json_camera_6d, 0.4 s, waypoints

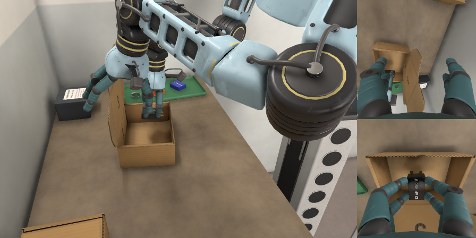R -79 -30 840, -9 84 54, 9 55 -83, 30, tips 19 -23 130, 19 23 131, -19 24 131, -19 -23 130. L -131 -39 612, -31 70 64, -91 -2 -41, 112, tips 19 66 131, 19 -66 131, -19 -66 131, -19 66 131. Base. Camera 554, -1 -83 -55
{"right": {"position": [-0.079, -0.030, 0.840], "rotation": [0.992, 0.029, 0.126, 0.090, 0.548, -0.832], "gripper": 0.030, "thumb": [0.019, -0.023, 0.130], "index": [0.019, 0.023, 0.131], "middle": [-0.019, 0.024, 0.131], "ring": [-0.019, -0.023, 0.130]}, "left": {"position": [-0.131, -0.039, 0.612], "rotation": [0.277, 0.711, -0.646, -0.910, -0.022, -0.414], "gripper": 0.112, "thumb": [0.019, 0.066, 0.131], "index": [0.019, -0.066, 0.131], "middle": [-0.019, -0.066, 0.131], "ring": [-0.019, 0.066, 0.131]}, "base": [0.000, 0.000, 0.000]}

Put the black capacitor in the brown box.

{"right": {"position": [-0.079, 0.023, 0.875], "rotation": [0.996, -0.054, 0.073, 0.090, 0.549, -0.831], "gripper": 0.016, "thumb": [0.019, -0.012, 0.127], "index": [0.019, 0.004, 0.124], "middle": [-0.019, 0.005, 0.124], "ring": [-0.019, -0.005, 0.124]}, "left": {"position": [-0.131, -0.039, 0.612], "rotation": [0.277, 0.711, -0.646, -0.910, -0.022, -0.414], "gripper": 0.112, "thumb": [0.019, 0.066, 0.131], "index": [0.019, -0.066, 0.131], "middle": [-0.019, -0.066, 0.131], "ring": [-0.019, 0.066, 0.131]}, "base": [0.000, 0.000, 0.000]}
